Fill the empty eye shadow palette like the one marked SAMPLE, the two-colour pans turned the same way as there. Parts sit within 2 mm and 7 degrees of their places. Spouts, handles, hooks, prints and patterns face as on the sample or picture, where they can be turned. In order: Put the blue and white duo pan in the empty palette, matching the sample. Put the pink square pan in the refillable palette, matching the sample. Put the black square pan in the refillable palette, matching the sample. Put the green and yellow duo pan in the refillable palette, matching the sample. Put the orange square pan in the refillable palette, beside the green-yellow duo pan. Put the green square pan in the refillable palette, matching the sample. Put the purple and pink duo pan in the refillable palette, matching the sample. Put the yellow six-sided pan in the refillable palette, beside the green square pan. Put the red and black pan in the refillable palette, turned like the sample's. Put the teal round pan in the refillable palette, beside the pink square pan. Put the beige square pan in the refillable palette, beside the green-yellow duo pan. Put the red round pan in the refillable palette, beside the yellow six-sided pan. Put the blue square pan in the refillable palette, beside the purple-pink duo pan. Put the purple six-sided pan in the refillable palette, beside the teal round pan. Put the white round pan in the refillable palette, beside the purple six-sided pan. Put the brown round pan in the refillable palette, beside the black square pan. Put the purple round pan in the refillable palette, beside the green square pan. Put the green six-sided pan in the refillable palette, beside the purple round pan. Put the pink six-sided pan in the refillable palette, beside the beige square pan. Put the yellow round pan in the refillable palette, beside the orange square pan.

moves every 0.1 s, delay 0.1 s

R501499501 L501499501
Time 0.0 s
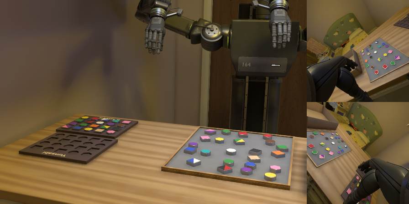C513 R506536615500600500483500401081t513490603i518589604m503590605r489590602l476588586e495503711 L602528595500600500517500599081t513510603i518411604m503410605r489410602l476412586e680466628

B503497503
B511489511
B522479522
B533470531
B540464538
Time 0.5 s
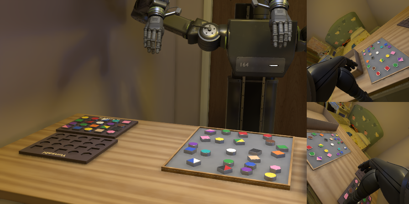C513 R502535603500600500489500401081t513490603i518589604m503590605r489590602l476588586e485503697 L600527588500600500511500599081t513510603i518411604m503410605r489410602l476412586e674466625

B543461541
B542461541
R503498502 B539464537
B532471531
B522480522
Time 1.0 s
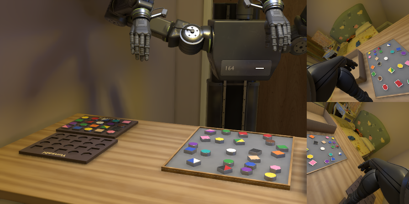C513 R493536567501600501503501400081t513490603i518589604m503590605r489590602l476588586e464503660 L592528566500600500497500600081t513510603i518411604m503410605r489410602l476412586e662466615

B511490511
hold
hold
hold
hold
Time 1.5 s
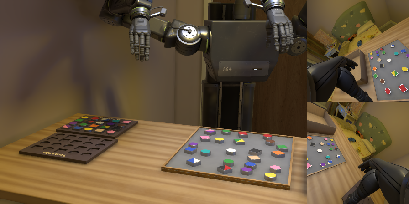C513 R494535564500600500505500400081t513490603i518589604m503590605r489590602l476588586e462503655 L593527565500600500495500600081t513510603i518411604m503410605r489410602l476412586e661466614

hold
hold
hold
hold
hold
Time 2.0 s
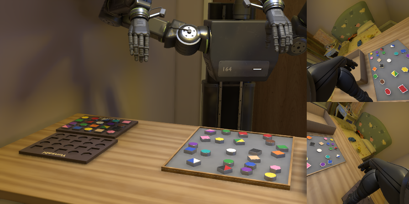C513 R493536564500600501505501400081t513490603i518589604m503590605r489590602l476588586e462503655 L592528564500600500495500600081t513510603i518411604m503410605r489410602l476412586e661466613

hold
hold
Rm500498500
Ri498500500m500483498r500489501l500497502
Ri496500500m500460486r500467495l501480506
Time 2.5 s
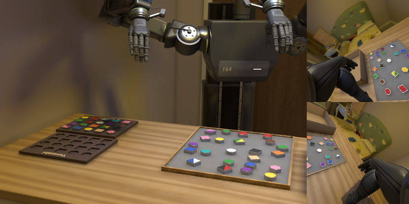C513 R493536563500600501505501400081t513490603i517589604m503584605r489587603l476587586e462503655 L592528564500600500495500600081t513510603i518411604m503410605r489410602l476412586e661466613

Ri496500500m501453466r501449473l505453495
Ri497500500m502468462r502458459l506449470
Rm501487473r502480461l504469461
Rr501495482l501493471
Rl500500490
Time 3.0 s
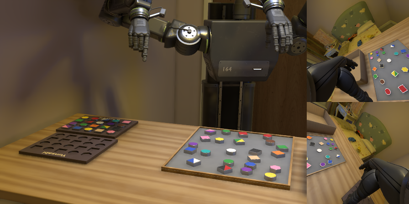C513 R493536563500600501505501400061t513489603i513589604m505536564r492533559l482532554e462503655 L592528564500600500495500600081t513510603i518411604m503410605r489410602l476412586e661466613

Rr500500498l501500498
R502499501500500499500r500501496l500500498
R506500499500502494500r500500498l500500499
R513501497499505487500r500500499l500500499
R522502494499509477500r500500499l500501499
R531502491500512466500
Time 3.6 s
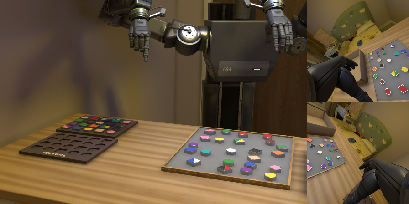C513 R496536563509600500502500400061t513489603i513589604m505536563r492533556l482532551e461505654 L592528564500600500495500600081t513510603i518411604m503410605r489410602l476412586e661466613

R540499487502516455500
R546494484506519445500e492527486
R551486480511523435500e492531481
R553475476517525425500e493533477
R551464471524526416500e494536473
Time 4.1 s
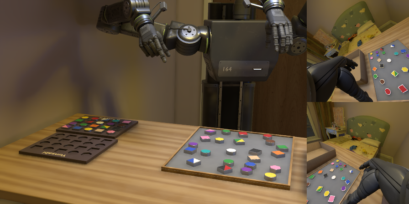C513 R515533556571570495480514403061t513489603i513589604m505536563r492534555l482533550e458515648 L592528564500600500495500600081t513510603i518411604m503410605r489410602l476412586e661466613

R543452466533525407500e496536468
R530443458542524398500
R512439447552521389500
R492444435560518382500
R475460426565515380500
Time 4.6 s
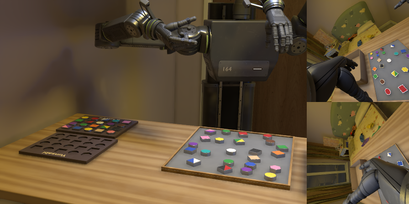C513 R529509538583454468515573434061t513489603i513589604m505536563r492534555l482533550e458529633 L592528564500600500495500600081t513510603i518411604m503410605r489410602l476412586e661466613

R468483423568513381500
R470510426569511385500e518512450
R482535433570510391500e520507451
R498555445570510398500e523506452
R516567460569511407500e524502455
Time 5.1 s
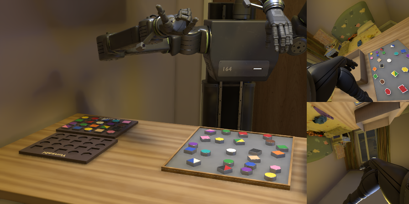C513 R514508506477470407596506474061t513489603i513589604m505536563r492534555l482533550e465535613 L592528564500600500495500600081t513510603i518411604m503410605r489410602l476412586e661466614

R530570476568514417500e525498458
R538568491566516429500e525495462
R539562503563518443500e525492465
R532555511559519457500e524490469
R521548515553518470500e522488473
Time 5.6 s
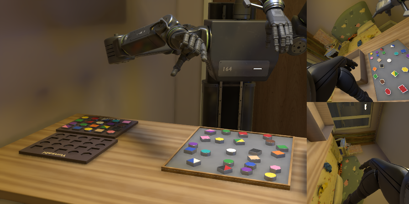C513 R525539499486578439559457432061t513489603i513589604m505536563r492534555l482533550e474533598 L592528564500600500495500600081t513510603i518411604m503410605r489410602l476412586e661466614

R510539516546516482500e518490480
R501531516538513490500e515492484
R496522514529509495500e512493487
R495514510520506498500
R497506506512503500500
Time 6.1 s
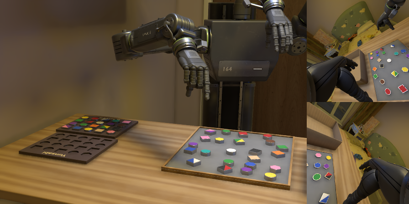C513 R528555506500600493535493407061t513489603i513589604m505536563r492534555l482533550e480530592 L592528564500600500495500600081t513510603i518411604m503410605r489410602l476412586e661466614

hold
hold
R500499501500500500500
hold
hold
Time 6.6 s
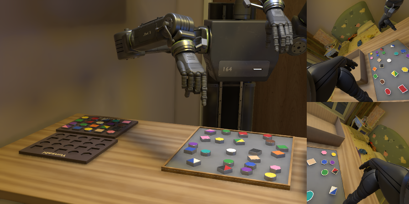C513 R527556507500600500534500406061t513489603i513589604m505536563r492534555l482533550e481529591 L592528564500600500495500600081t513510603i518411604m503410605r489410602l476412586e661466614

R501501501499499500500t500503501i500497501 L504496497
R501505501500498500500t500509501i500492501 L507492491
R501510501500496500500t500511501i500489501 L513485481
R501516501500494500500t500512500i500487500 L518479473
R501522501500494500500t500511500i500488500 L522473464
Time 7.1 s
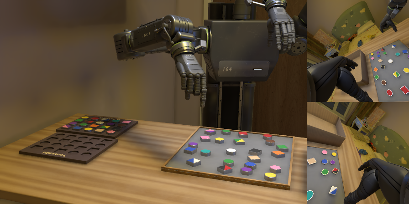C513 R527558507500600500536500407046t513499605i513579605m505536563r492534555l482533550e480531591 L594525560500600500495500600081t513510603i518411604m503410605r489410602l476412586e663467613

R502526502500493500500t500512500i500487500 L525470460
R501529502500493500500t500506500i500495500m500500499 L525470460e506508493
R501530502500493500500t501517498i501484498m501500498r500500499l500500499 L524472463e503506493
R501531501500494500500t500502500i500497500m501500500r500500501l501500500 L519477470
R501530501500494500500t500501500r500500501 L514483479
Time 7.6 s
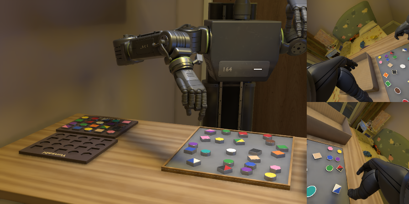C513 R528569507500600500545500411018t513517604i513560605m505536562r492534555l482533550e480536592 L603514544500600501495499600081t513510603i518411604m503410605r489410602l476412586e666470610

R501530501500493500500i499505501 L509490488
R501530502500493500500
R501530502499493500500
R501530502499493500500
R501529501500493500500
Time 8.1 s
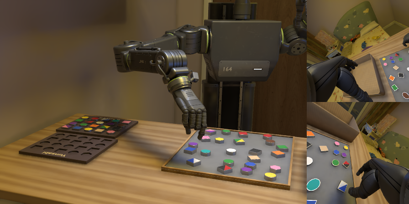C513 R528582507500600500553500415023t513515604i512564605m506536563r492534556l483533550e480541593 L606510540500600500495500600081t513510603i518411604m503410605r489410602l476412586e666471609

R501526501500494500500
R501522501500494500500
R500517501500495500500e503505499
R500513501500496500500
R501510501499497500500
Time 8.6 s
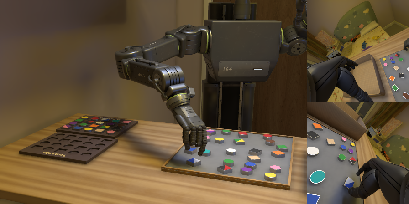C513 R528592507500600500560500420023t513515604i512564605m506536563r492534556l483533550e481544592 L606510540500600500495500600081t513510603i518411604m503410605r489410602l476412586e666471609

R501507501
R501504501
hold
hold
hold
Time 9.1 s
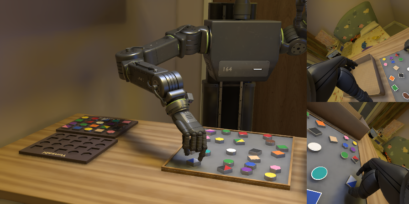C513 R528594507500600500562499422023t513515604i512564605m506536563r492534556l483533550e482545592 L606510540500600500495500600081t513510603i518411604m503410605r489410602l476412586e666471609

hold
hold
R501499502 L501499502
R501498502
hold
R501498502 L501499502
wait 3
R501504501500499501500
R501508501
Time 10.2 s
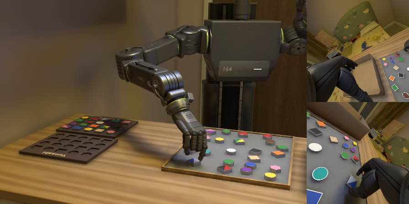C513 R528594508500600500562499422023t513515604i512564605m506536563r492534556l483533550e481545592 L606510540500600500495500600081t513510603i518411604m503410605r489410602l476412586e666471609

R501510501
R501509501
R501508501
R501507501
hold
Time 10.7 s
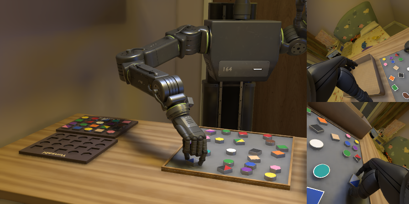C513 R528598508500600500563500422023t513515604i512564605m506536563r492534556l483533550e482547592 L606510540500600500495500600081t513510603i518411604m503410605r489410602l476412586e666471609

R501502501
L501500501
hold
R500502501501500500500
hold
Ri501501500
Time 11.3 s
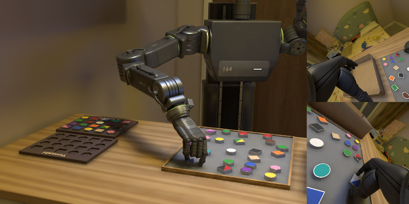C513 R528598508500600500563500422022t513515604i512563605m506536563r492534556l483533550e482547592 L606510540500600500495500600081t513510603i518411604m503410605r489410602l476412586e666471609

hold
R501501501t500502500i501498500
R501498501t500507499i501493499m500500498r500500498l500500499
R501497501m500500497l500500498
Rr500500497
Rt500504500i500497500m500500497l500500498
